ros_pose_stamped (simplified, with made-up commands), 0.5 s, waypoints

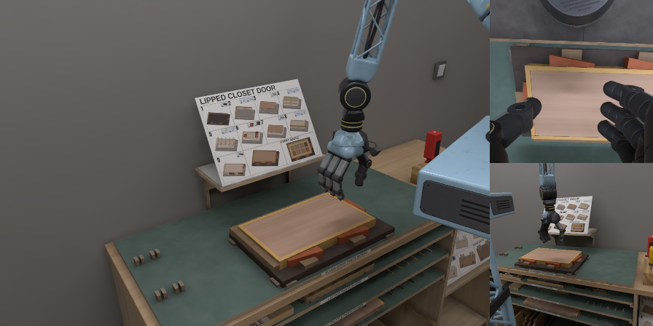R 510 -159 1062, 2 0 -100, 26 96 1, 80, tips 0 -53 176, 30 50 178, 0 50 178, -30 50 178. Base. Camera -25 807 1610, 64 -65 -40, -72 -69 -5
pose: {position: {x: 0.5097, y: -0.1591, z: 1.0621}, orientation: {x: 0.133, y: 0.991, z: 0.001, w: 0.010}}
gripper: {position: 0.0797}
thumb: {thumb_x: 0.0000, thumb_y: -0.0527, thumb_z: 0.1760}
index: {index_x: 0.0303, index_y: 0.0501, index_z: 0.1779}
middle: {middle_x: 0.0000, middle_y: 0.0503, middle_z: 0.1781}
ring: {ring_x: -0.0303, ring_y: 0.0500, ring_z: 0.1780}
base: {forward: 0.0000, left: 0.0000, turn_left: 0.000}

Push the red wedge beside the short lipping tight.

pose: {position: {x: 0.5071, y: -0.1549, z: 1.0634}, orientation: {x: 0.135, y: 0.991, z: -0.007, w: 0.001}}
gripper: {position: 0.0801}
thumb: {thumb_x: 0.0000, thumb_y: -0.0531, thumb_z: 0.1760}
index: {index_x: 0.0303, index_y: 0.0504, index_z: 0.1779}
middle: {middle_x: 0.0000, middle_y: 0.0501, middle_z: 0.1781}
ring: {ring_x: -0.0303, ring_y: 0.0509, ring_z: 0.1780}
base: {forward: 0.0001, left: 0.0000, turn_left: 0.000}
